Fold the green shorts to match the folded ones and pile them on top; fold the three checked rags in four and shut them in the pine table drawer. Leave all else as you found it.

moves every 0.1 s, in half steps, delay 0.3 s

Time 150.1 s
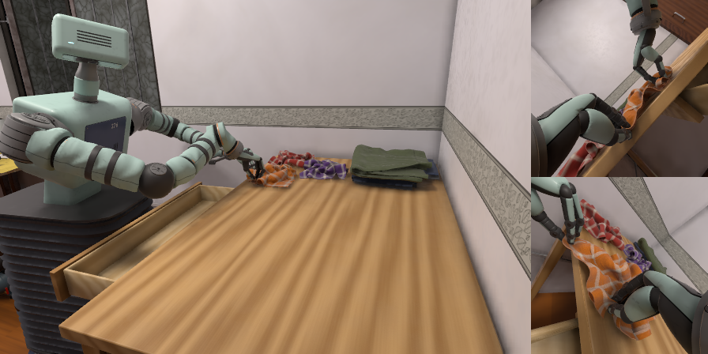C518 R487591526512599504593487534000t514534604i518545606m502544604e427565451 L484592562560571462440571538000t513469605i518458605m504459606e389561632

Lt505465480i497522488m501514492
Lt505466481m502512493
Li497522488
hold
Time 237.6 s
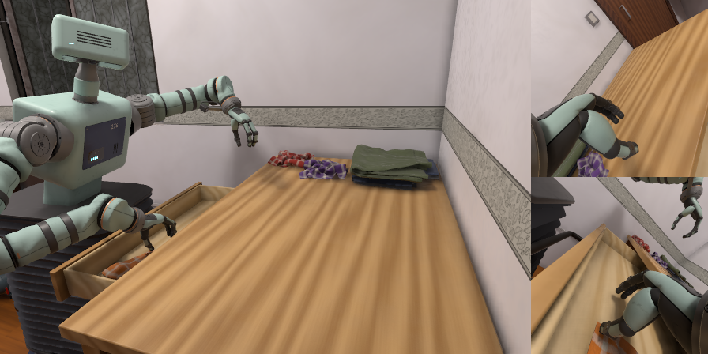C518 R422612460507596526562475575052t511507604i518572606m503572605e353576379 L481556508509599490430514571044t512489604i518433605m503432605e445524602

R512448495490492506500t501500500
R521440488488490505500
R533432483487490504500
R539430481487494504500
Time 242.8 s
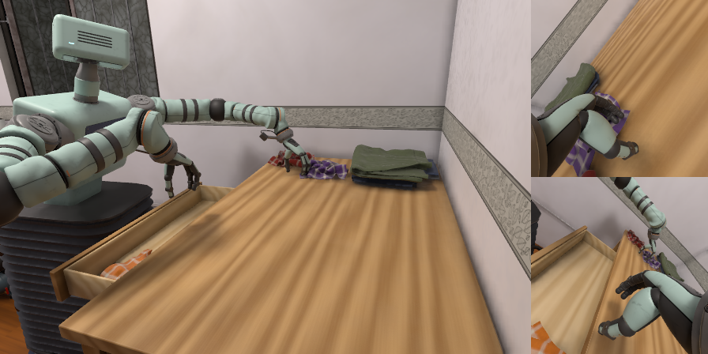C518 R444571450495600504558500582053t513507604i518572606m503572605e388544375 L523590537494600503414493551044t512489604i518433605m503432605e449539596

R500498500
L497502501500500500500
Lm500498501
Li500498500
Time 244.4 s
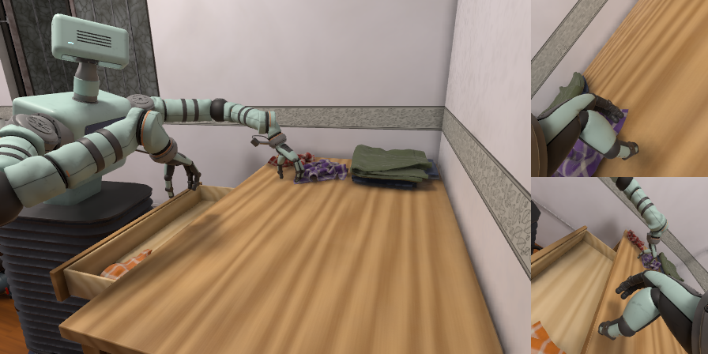C518 R444571450495600504558500582053t513507604i518572606m503572605e388544375 L515591523496600503414495551045t512489604i517431606m504432605e451539592

L462502465499504502500m500499501
L459502466i500500501
L459502466502504501500
L456502467501506503500
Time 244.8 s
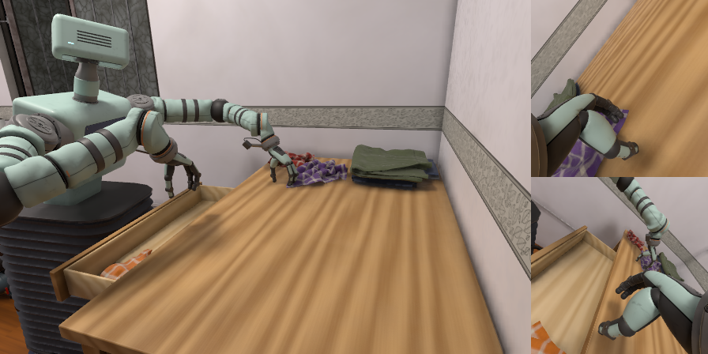C518 R444571450495600504558500582053t513507604i518572606m503572605e388544375 L509591514495600503415495552044t512489604i517432605m504432605e452539589

L456502471m500500501
L456502471499504502500i501501500
L456502471
L455502473501504503500
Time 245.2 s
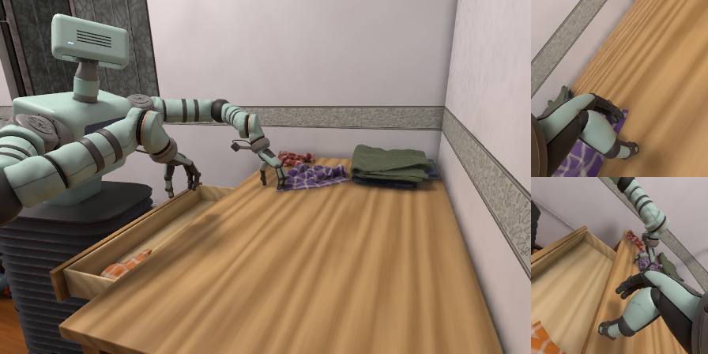C518 R444571450495600504558500582053t513507604i518572606m503572605e388544375 L500591507496600503417495555045t512489604i517432606m503431605e453539587

L457502474
L457504474
L454504475
L454504477501502503500i500500499
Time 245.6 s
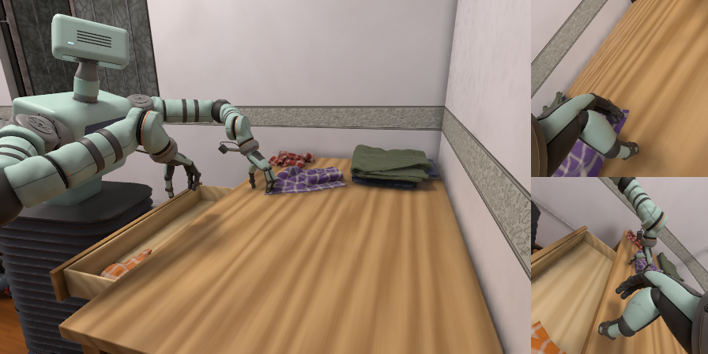C518 R444571450495600504558500582053t513507604i518572606m503572605e388544375 L491591501496600503418495557044t512489604i518433606m503432605e454540585

L453504478
L453504478501502503500
L452504480m501500500
L451502482501502503500
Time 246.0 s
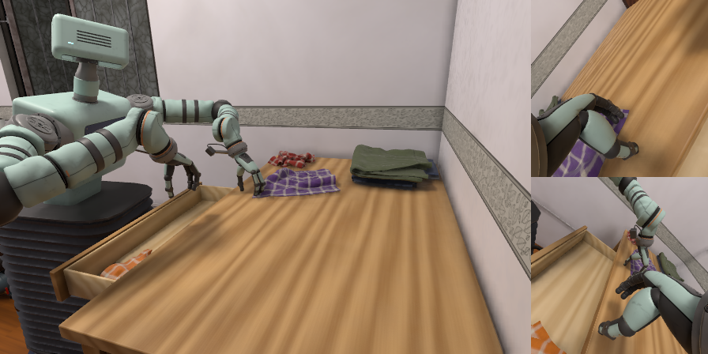C518 R444571450495600504558500582053t513507604i518572606m503572605e388544375 L482591496496600503418495557044t512489604i518433605m503432605e455540582

L449502481
L449502481502502501500i500500501
L450502484
L455502486501502503500
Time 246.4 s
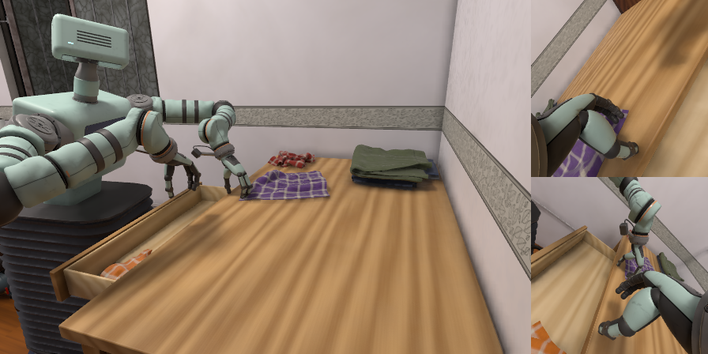C518 R444571450495600504558500582053t513507604i518572606m503572605e388544375 L472591491496600503419495558044t512489604i518433605m504433605e456540579

L461502489m500500501
L468504493
L478504495
L486504497i500501500
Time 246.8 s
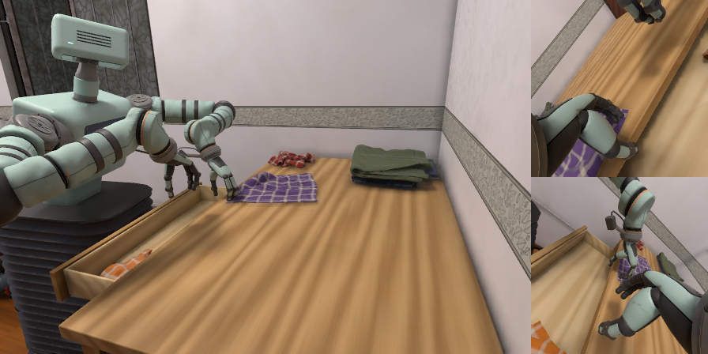C518 R444571450495600504558500582053t513507604i518572606m503572605e388544375 L463591487496600503419495559044t512489604i518432606m504432605e457540574

hold
hold
L496504503m500500501
R499496502 L496502503
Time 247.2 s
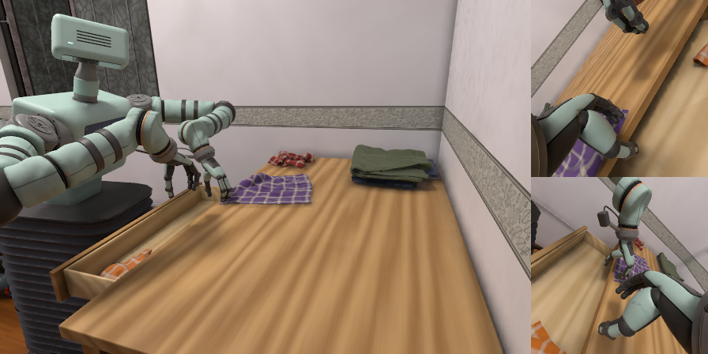C518 R444571450495600504558500582053t513507604i518572606m503572605e388544375 L459591486496600503419495559044t512489604i518432606m504432605e458540572

R497484501e499484502 L496492503e496490500
R497468501499500497500e492458503 L496474503500502500500e487474503
R495452502e488440505 L495454502e480460504
R494444504e489436508 L495442502m500500499e479454503
R496444503e493440510 L496442503e479454503
R499452502e493448510 L499452502e481458502
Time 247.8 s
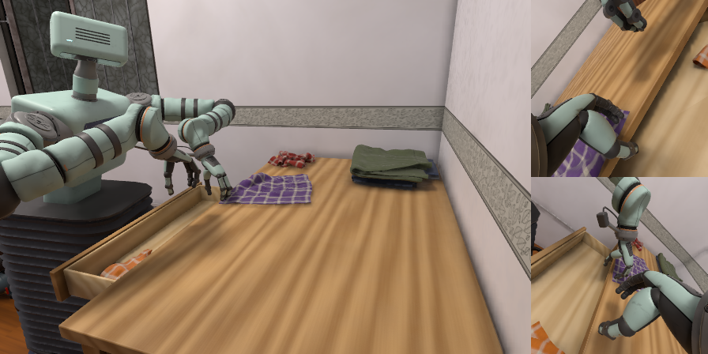C518 R444568450495600504558500582053t513507604i518572606m503572605e387540375 L459588486496600504420495560044t512489604i518433606m504432606e456537572

R502460501e494456508 L502462501e481464502
R502462501e494458508 L499464502e481466502
R499462502e494458508 L499462502e482466500
R496464503e496460509 L499464502e482468500
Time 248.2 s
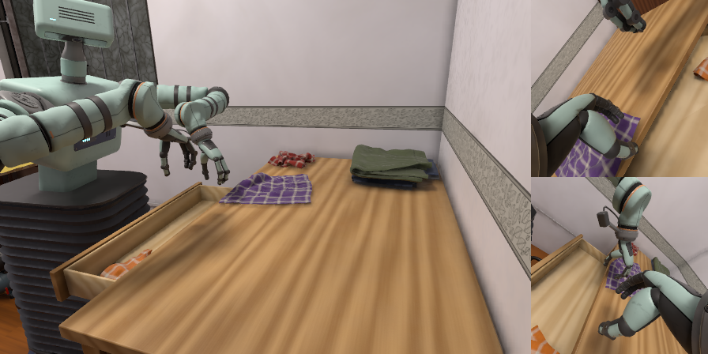C518 R444556450496600504558499582053t513507604i518572606m503572605e384525376 L458576486496600504420495560044t512489604i518433606m504432605e452526573

R499470502500500500500e496464509 L499470502e482474500
R500482500e496472509 L499482502e482486500
R500496500499500502500e499490506 L497496501499500502500e491500500
Re505500503 L499500502e498506499
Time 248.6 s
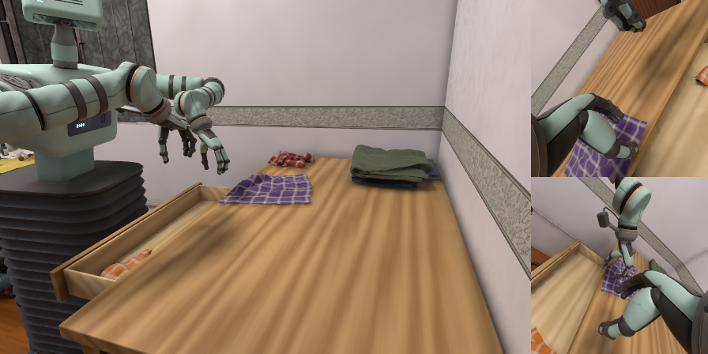C518 R444548450496600504558499582053t513507604i518572606m503572605e382515378 L459568486496600504420495560044t512489604i518433606m504432605e448518574

hold
hold
hold
R497498505502506496500 L503494517499500497500t501501500i500499500m500499500
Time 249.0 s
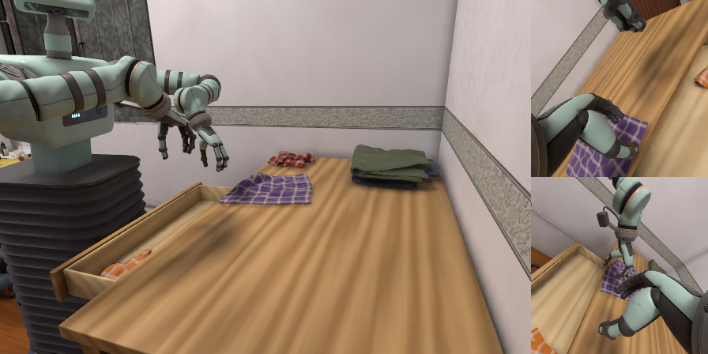C518 R444547450494600504558500582053t513507604i518572606m503572605e382512379 L459567486495600504420494560044t512489604i518433606m504432605e446516574

R500502509504514493500t500499500i500501500m500501500 L512496535496498494500t501503500i500497500m500497500
R502508514505522489500 L520496550494498490500
R504514520506526487500i500502500m500502500 L524498564492500489500t500502500
R504516522505528485500t500499500 L525498566490500488500t500503500i500497500m500497500
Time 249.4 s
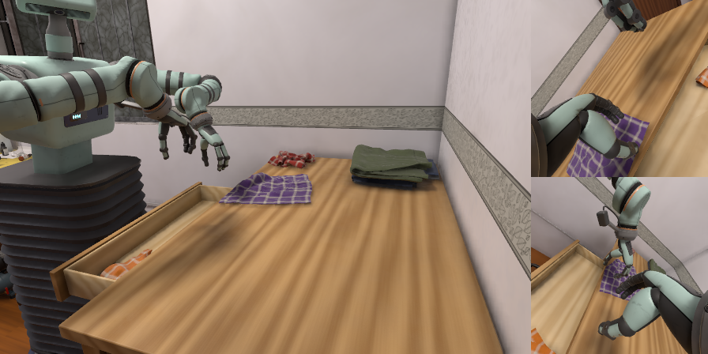C518 R444547450495600505559499581053t513507604i518572606m503572605e381512379 L460567488496600503420494560044t512489604i518433606m504432605e446516575

R506518523505530485500t500499500 L526496564491500487500
R505520525507530486500 L522498563491500487500t500504500i500496500m500496500
R505522525507530486500t500498500i500501500m500501500 L522498558491500487500t500502500i500498500m500498500
R507526526507530486500 L519500556491500487500t500504500i500496500m500496500
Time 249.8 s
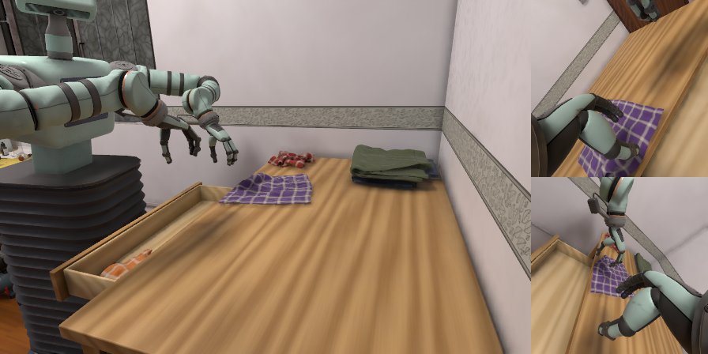C518 R446550454506599508573490568055t512506604i518573606m503573605e379515378 L465567500504600497419505559050t513492604i518430606m503429605e441517590

R509526527505530485500 L516500553490500488500i500498500m500498500
R510528530505528482500 L515502550490500488500t500505500i500496500m500496500
R511530532505528482500 L516506548489498486500t500503500m500498500
R510534534503528481500 L512514547490498484500t500505500i500495500m500495500
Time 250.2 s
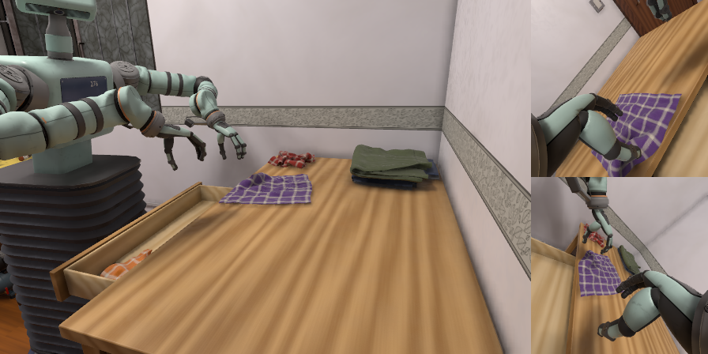C518 R448556459518598511585478548057t512504604i518574606m503574605e380525381 L471567513514599490421517558056t513495604i518426606m503426605e433518604

R512538535504528479500 L512520544489500486500t500502500i500497500m500497500
R515540537504528479500 L511526541489500486500t500505500i500495500m500495500
R516544539501528480500 L511532541490500484500t500503500i500498500m500497500e463526524
R515548541501528480500 L509536540490500484500t500505500i500496500m500495500
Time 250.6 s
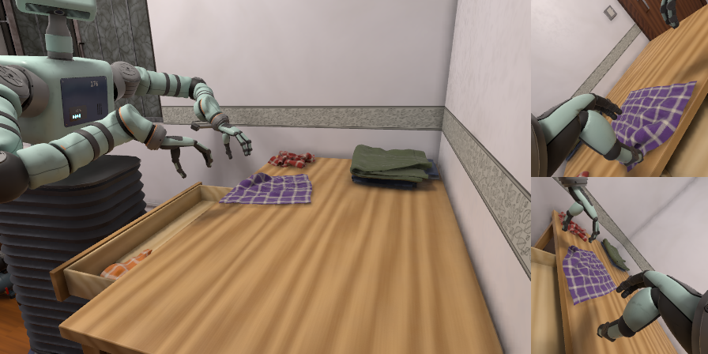C518 R451563466533594509590466528058t512504604i518574606m503574605e382542390 L475569523524596483423529556065t513500604i518422606m503422605e425519614

R517550542503528481500 L506540537489500486500t500503500m500497500
R516546539502524483500e497548572 L503538529491500487500t500503500i500496500m500496500
R513542536501522485500e500532563 L504532524493500487500t500502500
R509532527502516487500 L503524517494500490500t500502499i500498499m500497500
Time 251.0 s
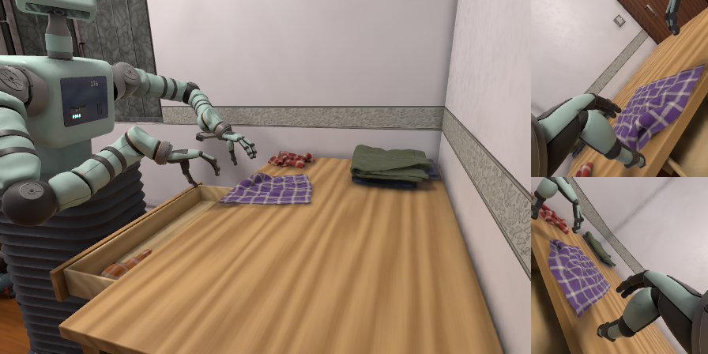C518 R456573474548588502587452508058t512504604i518574606m503574605e381560406 L478576532534591475427542554075t513504604i518417606m503417605e416525620

R504520518500510491500 L499516511496498494500
R503510508 L498508504t500501500m500499500
L498500499498500499500i500497499
hold
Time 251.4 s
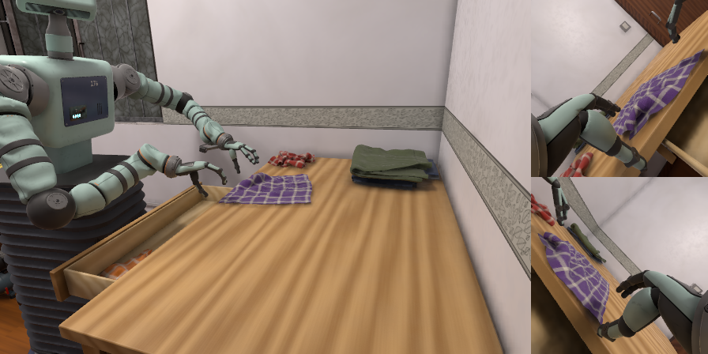C518 R459582482557582495581442493058t512504604i518574606m503574605e380569420 L479584538542586469431552551080t513508604i518415606m503413605e407535622

hold
hold
hold
hold
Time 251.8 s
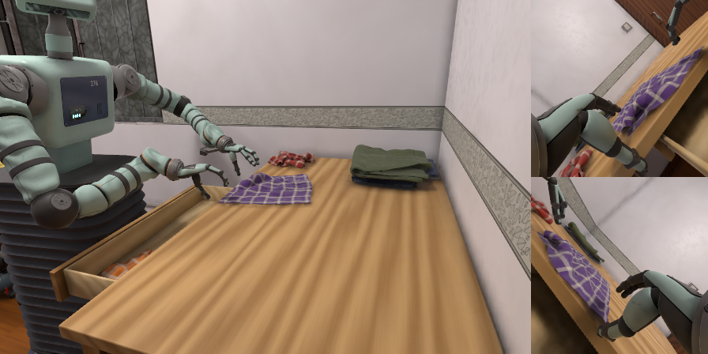C518 R460584483559581494580441491058t512504604i518574606m503574605e380570422 L479585539543585468431553550080t512509604i518415606m503412605e405537622

R497496496
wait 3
R498508499 L493504496m500501500
R498518499 L490514493497502501500t500498501i500498500m501500500
R498526499 L487524491496504503500t500499501i500499500m500501500
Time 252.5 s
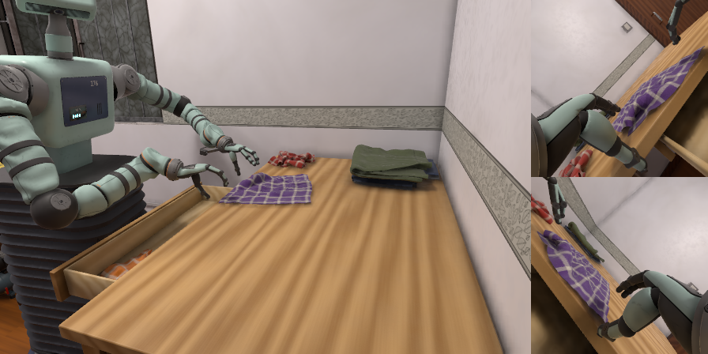C518 R460584483559581494580441492058t512504604i518574606m503574605e380570422 L479585539543585468431553550080t513509604i518415606m503412605e405537622

R501530498 L485530490496504504500i500501500m500502500
R501530498 L491526491496504504500t500493502i500502501
R498526499 L496522496496504503500t500499500i500501500
R498520499e502500501 L497520496t500501500
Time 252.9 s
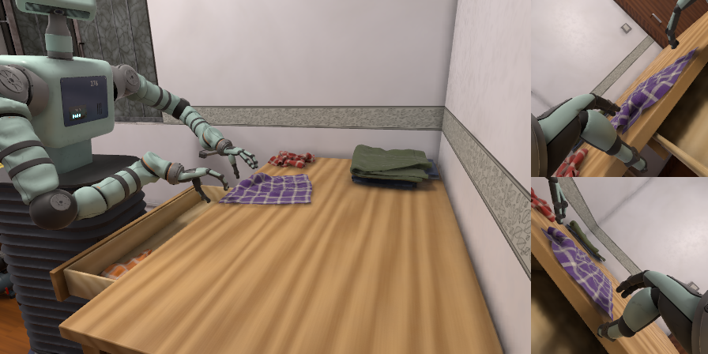C518 R460588483559581494580441492058t512504604i518574606m503574605e379570422 L478589538541585467432553550080t513507604i518414605m504413605e404540621

R498516499e504498500 L500516496
R498512499e502500501 L504512497t500502500i500499500
R496508498e501500503 L505508498
R496504498 L505504498
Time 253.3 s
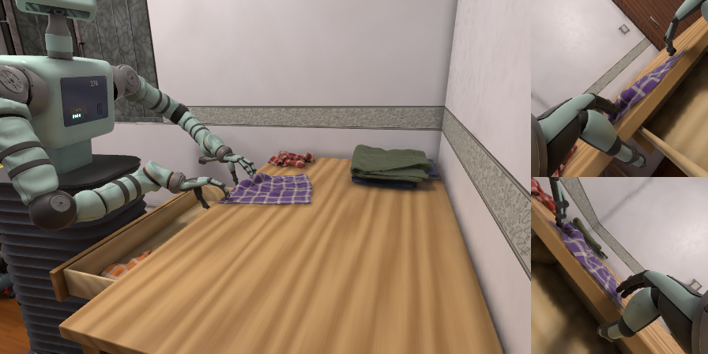C518 R460594483559581494580441491058t512504604i518574606m503574605e378571423 L477595536539585463432553550077t513505605i518416606m503415605e402545619

R498504499 L502500496
Ri499499500 L502500496
Ri499498500 L501500498
Li500501500m500502500
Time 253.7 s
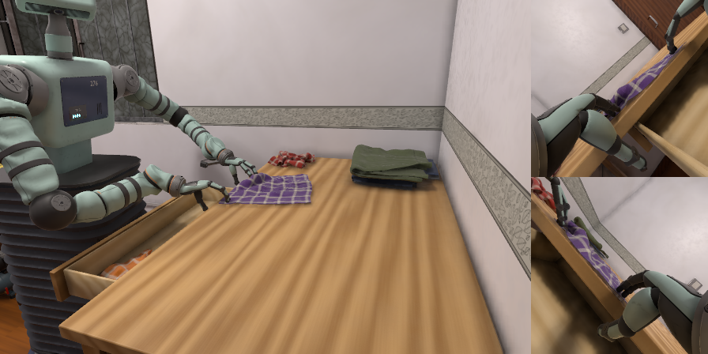C518 R460597483559581494580441491059t512504604i518576605m503576605e378571423 L478597536539585463432553550080t513507604i518414605m503414605e402547618

Ri500497500m501497500
Lt500499500
Ri500496500 L495498502i500502500
Rm500497500 L488498505t500498500i500504500m500504501
Rm500496500 L482498509t500493501i500505501
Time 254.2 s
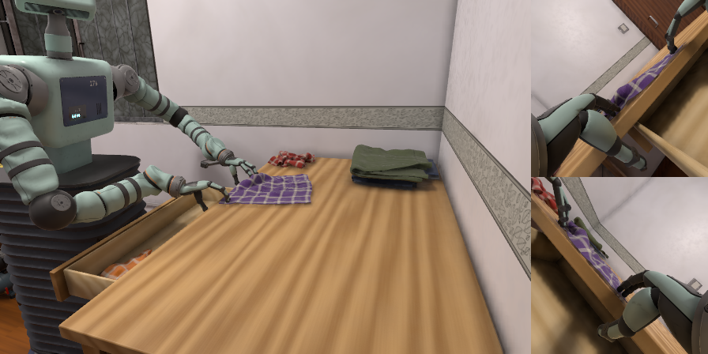C518 R460597483559580494580440492060t512504604i518576605m503576605e378571423 L478598536539584463432553550080t513507604i518414605m503413605e402548617

L479498512t500498500i500503500
Ri500496500 L479498510t500495501i500505501
L480498508t500488501i500511501m500506500
Rm500496500 L483498507t500500499i500502500m500504500
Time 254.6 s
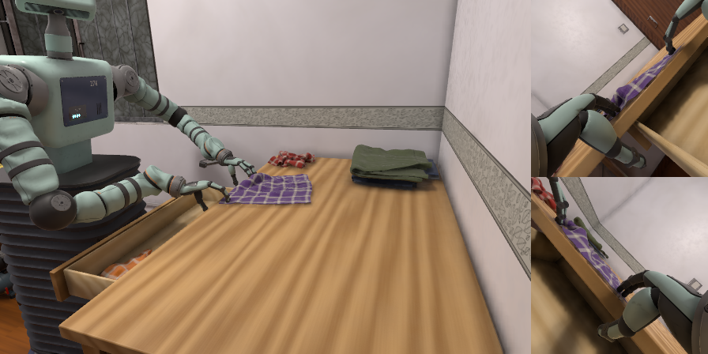C518 R460597483559580494580440492060t512504604i518576605m503576605e378571423 L476597537539584463432553550076t513504605i518416605m504414605e400548619

Ri500496501 L488498505t500494500i500507501
Ri500496501m500495500 Lt500507499i500500501m500502500
Ri500495501 Li500501500
Lm500503500
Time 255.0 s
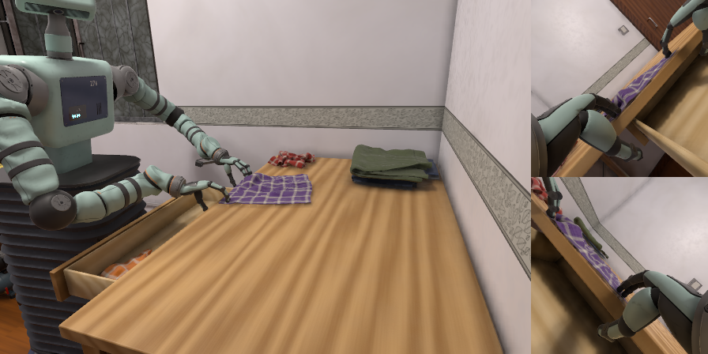C518 R460597483559580494580440492059t512504604i518575605m503576605e378571423 L472597539539584463432553550064t513495606i518419605m504417605e397547621

hold
hold
L498494499m499503501
L500488500m499504501
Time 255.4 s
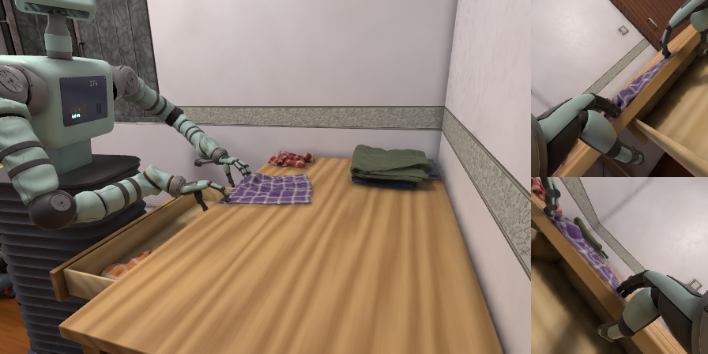C518 R460597483559580494580440492059t512504604i518575606m503575605e378571423 L472597539539584463432553550071t513502605i518418605m504418605e396547621

L504486502
Ri500495500 L506486501m501500500
L513488502m501498500
L517494502
